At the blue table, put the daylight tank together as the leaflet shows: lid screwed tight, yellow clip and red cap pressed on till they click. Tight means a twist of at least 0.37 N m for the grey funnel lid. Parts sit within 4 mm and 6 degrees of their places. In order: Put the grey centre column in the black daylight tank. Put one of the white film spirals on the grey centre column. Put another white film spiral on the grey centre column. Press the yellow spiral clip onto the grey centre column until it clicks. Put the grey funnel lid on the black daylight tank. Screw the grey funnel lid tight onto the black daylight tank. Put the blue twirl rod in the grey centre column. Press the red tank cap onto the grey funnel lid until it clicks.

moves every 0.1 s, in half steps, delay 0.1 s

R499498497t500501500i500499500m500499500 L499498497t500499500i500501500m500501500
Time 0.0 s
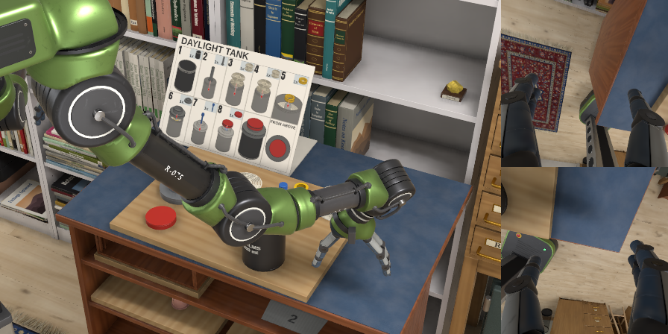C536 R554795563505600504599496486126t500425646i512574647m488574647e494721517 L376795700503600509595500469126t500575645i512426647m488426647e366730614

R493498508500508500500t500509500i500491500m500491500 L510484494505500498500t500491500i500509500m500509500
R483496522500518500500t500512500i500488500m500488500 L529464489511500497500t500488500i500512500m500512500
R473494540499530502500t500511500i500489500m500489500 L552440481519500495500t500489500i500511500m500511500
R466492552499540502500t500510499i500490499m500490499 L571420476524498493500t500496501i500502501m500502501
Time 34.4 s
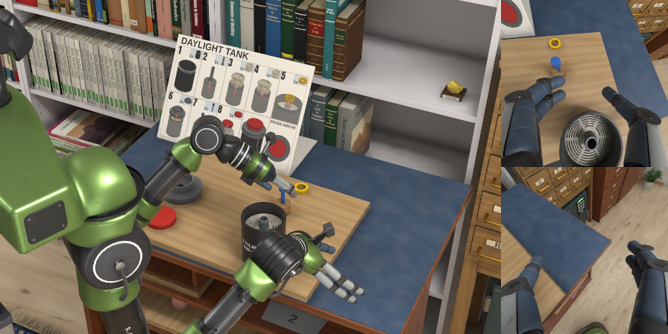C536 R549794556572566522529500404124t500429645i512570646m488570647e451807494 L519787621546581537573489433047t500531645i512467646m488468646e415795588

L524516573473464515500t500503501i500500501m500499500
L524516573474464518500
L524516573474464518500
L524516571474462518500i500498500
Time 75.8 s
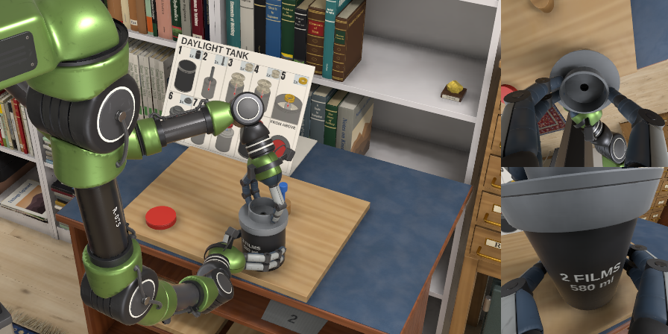C536 R507813599570521568570500428094t500445645i512556647m488556647e446744494 L508787600499600502543502410059t500539644i512463646m488463646e419729588

L497500501497632501500
L497500501497632501500
L496500500496610503500
L496500500496568503500
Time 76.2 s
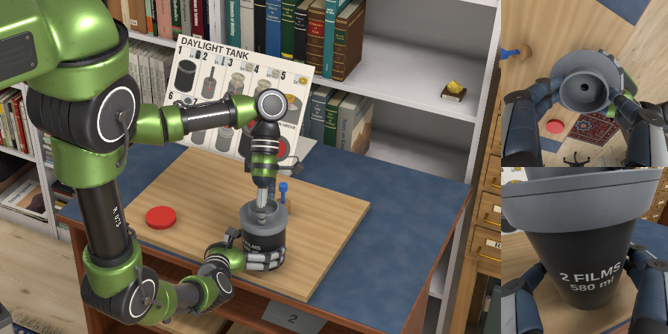C536 R507813599570521568570500428094t500445645i512556647m488556647e446744494 L508787600500600501472501404059t500539644i512463646m488463646e431719591

hold
L496500500499510502500
hold
hold
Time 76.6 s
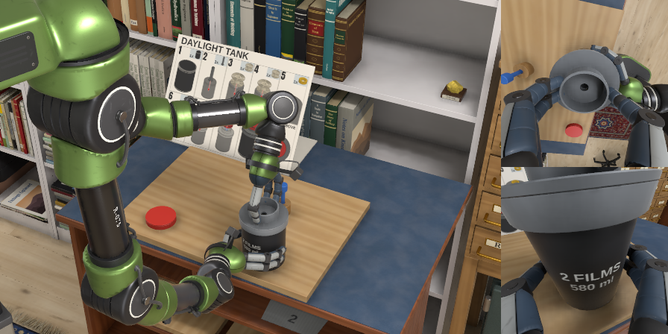C536 R507813599570521568570500428094t500445645i512556647m488556646e446744493 L508787600500600500459500409059t500539645i512463646m488463646e434717591

L496500500500498500500t500476495i500519497m500519497
L497500501500496500500t500492499i500507499m500507499
L497498501500494500500t500501500i500499500m500499500
L497498501499488502500t500502500i500498500m500498500
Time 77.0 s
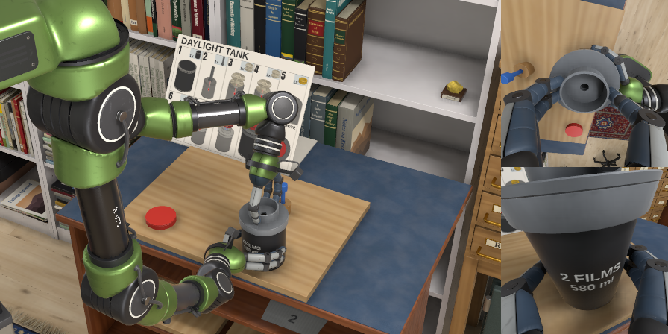C536 R507813599570521568570500428094t500445645i512556647m488556647e446744493 L508787600500600501460501408062t500541645i512462646m488462646e434717591

L497498501500452500500t500502500i500497500m500496500
L497498501500410500500t500503500i500496500m500496500
L496498500501380498500t500504500i500495500m500495500
L496496500499368497500
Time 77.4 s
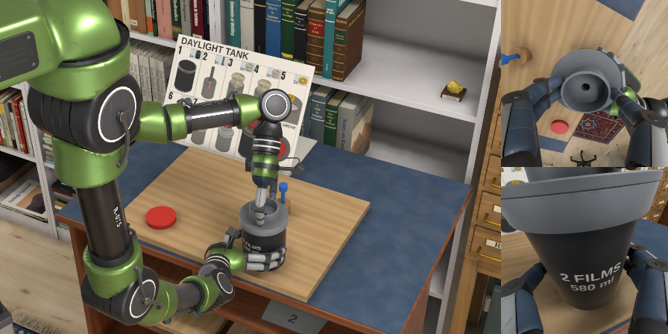C536 R507813599570521568570500428094t500445645i512556647m488556647e446744493 L508787600499600501500501400070t500545645i512458646m488458646e427723591

L495496497499364497500t500502501
L497498496499362497500t500500501
L497498496501364498500
L497498496501364498500
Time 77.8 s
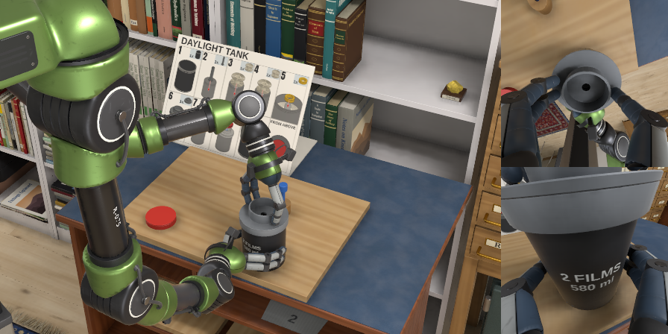C536 R507813599570521568570500428094t500445645i512556647m488556647e446744493 L508787600498600500571501430073t500546646i512456646m488456646e414732586

L497498498501364498500
L497498496501370498500
L499498497502408497500
hold
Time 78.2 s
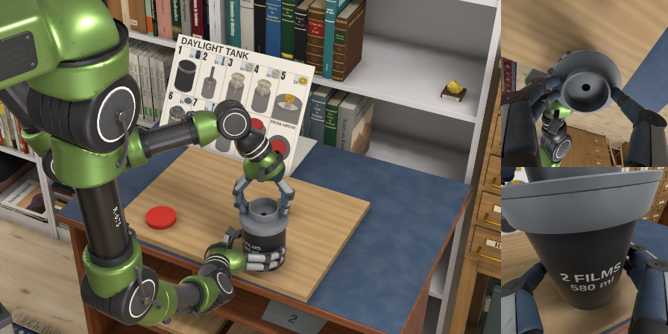C536 R507813599570521568570500428094t500445645i512556647m488556647e446744494 L508787600499600499600501496073t500546646i512456646m488456646e407736581

hold
hold
hold
L498498499500500500500t500496500i500504500m500504500
Lt500495500i500505500m500505500
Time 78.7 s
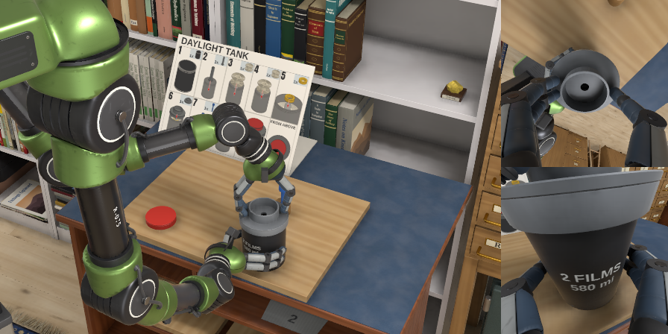C536 R507813599570521568570500428094t500445645i512556647m488556646e446744494 L508787600500600500600500503073t500546646i512456646m488456646e406737580

Li500505500m500505500
Lt500495500i500505500m500505500
Lt500500499i500505500m500505500
Li500500501m500501500
Lt500488498i500508499m500508499
Lt500475495i500517497m500516497
Lt500467492i500524495m500524495
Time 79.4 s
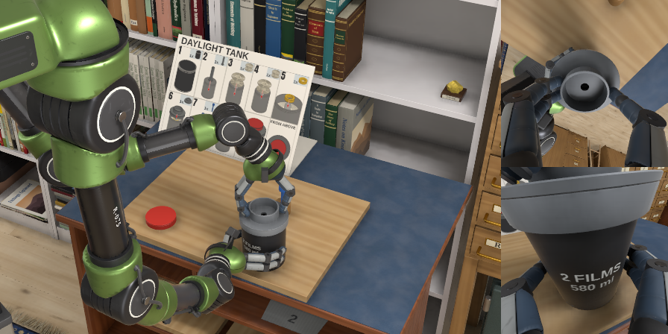C536 R507813599570521568570500428094t500445645i512556647m488556646e446744494 L508787600499600500600501503062t500541645i512462647m488462646e407737580

L498500499500504500500t500469492i500524495
L497502501500512500500t500468491i500526494m500526494
L496502500500546500500
L496502500500584500500
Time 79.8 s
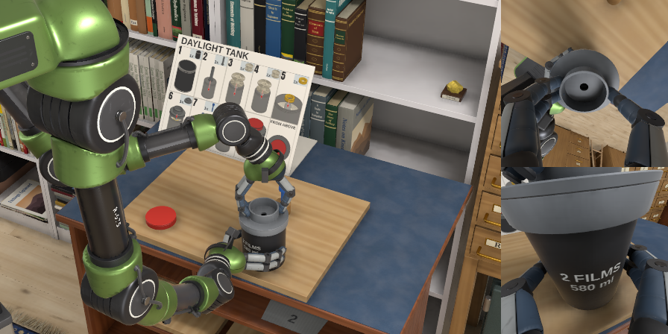C536 R507813599570521568570500428094t500445645i512556647m488556647e446744494 L508787600499600500600501495060t500539644i512462646m488463646e407736581

L496502500500612500500
L497502501498624499500
L497502501498626499500
L497502501497628501500
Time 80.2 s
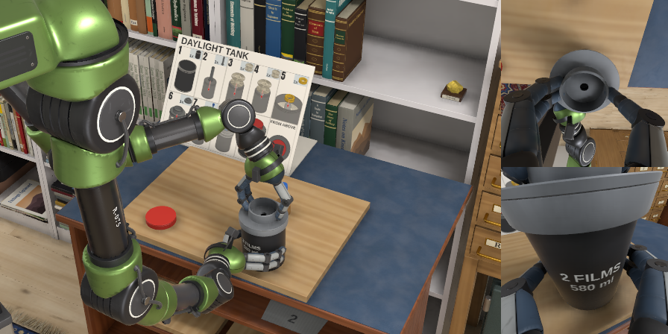C536 R507813599570521568570500428094t500445645i512556647m488556647e446744494 L508787600499600501575501434060t500539644i512462646m488463646e413733585

Ri500472499 L497502501497628501500
L497502501497628501500
L497502501497626501500
L497500501497620501500
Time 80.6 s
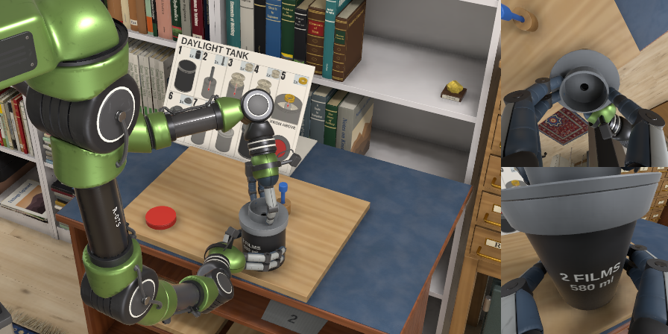C536 R507813599570521568570500428094t500445645i512556646m488556646e446744494 L508787600500600501521501402059t500539644i512463646m488463646e421728589

L496500500497588501500
hold
L497500498499520502500
hold
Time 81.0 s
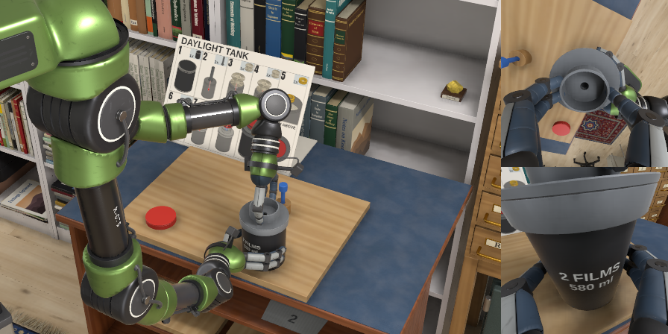C536 R507813600571521567568500427094t500445645i512556646m488556646e446744494 L508787600500600500477500403059t500539644i512462646m488464646e430720591

hold
hold
Rt500518500i500486501m500486501 L498500499500502500500t500484497i500514498m500512498
Rt500501500i500500501m500500501 L498498499500498500500t500500501i500501500m500501500
Rt500499500i500501500m500501500 L498498499500498500500t500501500i500499500m500499500
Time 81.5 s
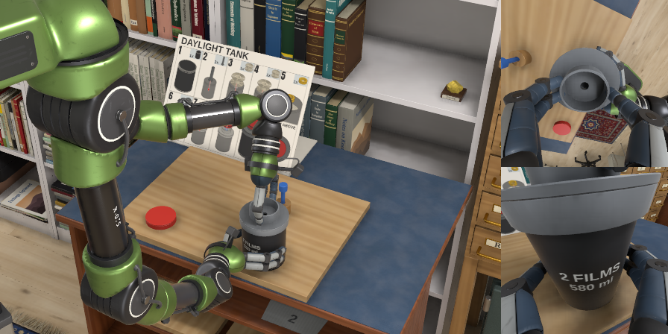C536 R508813599571521567568500427094t500445645i512557646m488556646e446744493 L508787600499600500478500403060t500539644i512462646m488464646e430720591

Rt500497500i500502500m500502500 Lt500502500i500497500m500497500
Rt500497500i500503500m500503500 Lt500502499i500496500m500496500
Rt500491500i500507500m500507500 L498496499t500507500i500492500m500491500
Rt500488500i500509500m500509500 L497482501t500508500
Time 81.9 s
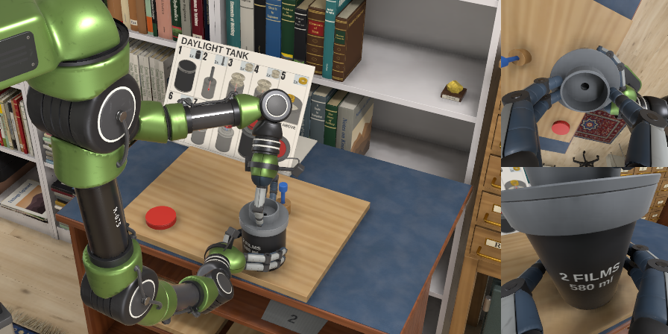C536 R507813599570521568569500428102t500441645i512560647m488560647e446744493 L508787600499600500478500402067t500543645i512459646m488460646e431720591

R495498497t500491500i500506500m500506500 L496466500t500505501
R480492482t500497500 L496454500t500501500
R462486465 L497452498
R443480445 L497464498t500499500
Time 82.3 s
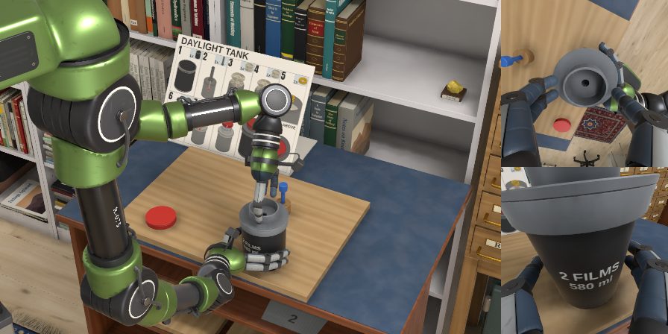C536 R506812598570521568570500428119t500431645i512567647m488567647e444744490 L508782600499600500478500402079t500549645i512453646m488453646e430721591

R432476437
R432474437
R440478444
R461484462
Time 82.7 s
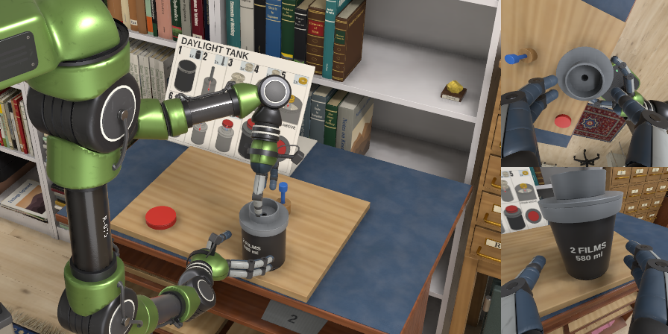C536 R497809589570522568570500428118t500432645i512567647m488567647e438743479 L508779600499600500478500402078t500548645i512453646m488453646e430721591

hold
hold
hold
hold
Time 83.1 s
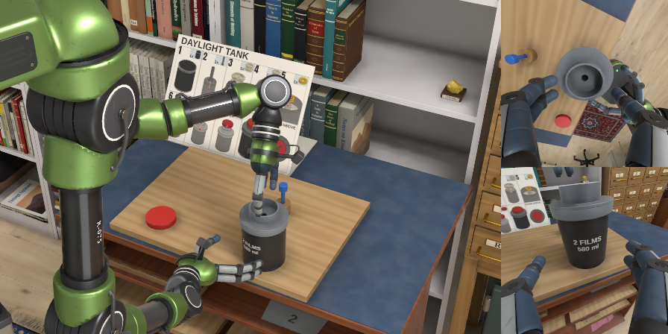C536 R492808585570521568570500428118t500432645i512567647m488567647e435742473 L508779600499600500478500402078t500548645i512453646m488453646e430721591

hold
R493490484493500508500t500493500i500507500m500507500 L500496509500486500500t500491500i500509500m500509500
R487480470485500515500 L505494519500474500500t500487500i500512500m500513500
R485470453477500524500 L508492530500462500500t500487500i500512500m500513500
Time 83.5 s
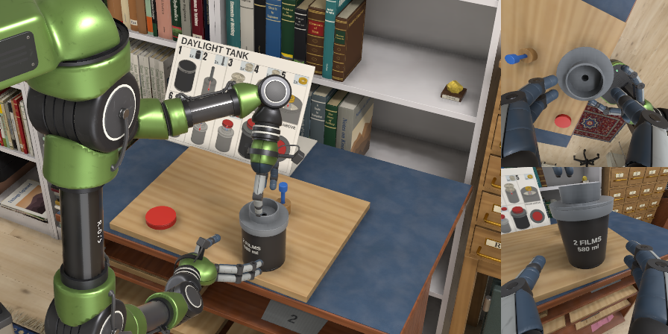C536 R492807584569524568570500428126t500428645i512571647m488571647e434742470 L508779601499600500482500402071t500544645i512457646m488457646e430721592

R485466446474500527500 L508490534500456500500t500488500i500512500m500512500
R488462440472500530500 L509490537501454498500t500497500i500502500m500502500
R486464439469502531500 L508492539501452498500t500489498i500509499m500509499
R488468440470502529500 L510492540501452498500t500496500i500505500m500504500
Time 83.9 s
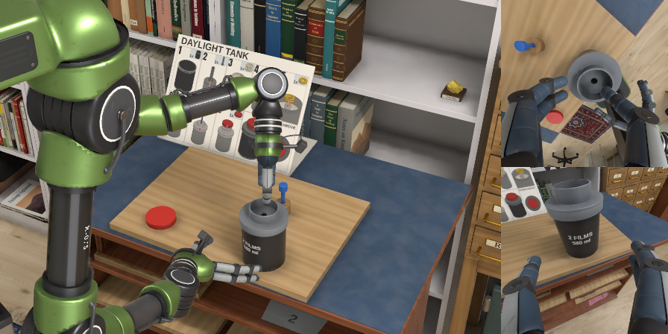C536 R489802575564544563570501429126t500425645i512574646m488574646e425737460 L510778607499600500507500400048t500532645i512468647m488468646e428721594

R488472448472502526500 L510492540500450500500
R491482463481502517500 L510492540502450501500t500493499i500506499m500505499
R495490481 L510490540502450501500t500500501i500501501m500501501
R498498492 L510490540503450499500
